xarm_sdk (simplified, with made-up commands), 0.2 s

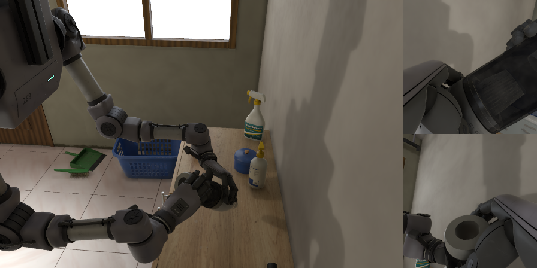R 466 -29 323, 15 89 -42, 64 23 73, 75, tips 18 2 125, 25 92 125, 5 93 126, -14 88 121, -36 86 110. L 540 14 234, -11 -82 -56, -83 38 -40, 80, tips 6 1 124, 25 -97 127, 5 -91 126, -15 -92 122, -38 -93 108. Base. Camera 548 -713 956, -6 83 -55, 100 7 1
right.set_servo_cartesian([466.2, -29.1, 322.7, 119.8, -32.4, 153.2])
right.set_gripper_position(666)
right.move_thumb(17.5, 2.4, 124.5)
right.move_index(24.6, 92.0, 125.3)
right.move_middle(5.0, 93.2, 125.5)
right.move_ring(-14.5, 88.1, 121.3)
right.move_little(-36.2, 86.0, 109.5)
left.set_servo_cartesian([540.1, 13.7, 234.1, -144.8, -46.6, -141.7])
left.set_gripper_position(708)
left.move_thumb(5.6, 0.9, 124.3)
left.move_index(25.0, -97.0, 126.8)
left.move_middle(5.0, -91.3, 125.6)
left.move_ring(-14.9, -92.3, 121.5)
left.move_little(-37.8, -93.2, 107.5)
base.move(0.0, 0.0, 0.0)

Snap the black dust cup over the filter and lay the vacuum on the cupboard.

right.set_servo_cartesian([467.7, -47.0, 327.6, 119.8, -32.3, 153.2])
right.set_gripper_position(825)
right.move_thumb(15.5, -8.0, 124.5)
right.move_index(25.7, 101.8, 125.3)
right.move_middle(5.0, 103.0, 125.6)
right.move_ring(-15.5, 101.8, 121.3)
right.move_little(-38.7, 96.5, 106.0)
left.set_servo_cartesian([540.7, 13.6, 234.9, -145.3, -46.7, -141.2])
left.set_gripper_position(576)
left.move_thumb(9.3, -31.4, 125.1)
left.move_index(24.3, -83.5, 129.3)
left.move_middle(5.0, -80.1, 123.7)
left.move_ring(-13.8, -86.3, 121.6)
left.move_little(-37.9, -90.7, 108.3)
base.move(0.0, 0.2, 0.0)
